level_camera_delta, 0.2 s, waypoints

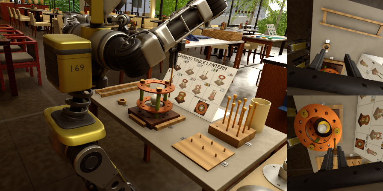R 157 261 1029, 2 100 1, 66 -2 75, 12. L -101 295 1238, 1 100 0, 79 -1 62, 51. Base. Camera 1297, 3 38 92, 100 -7 0

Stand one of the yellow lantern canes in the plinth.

R500537500500500500488 L500500500500498501500 B500500500
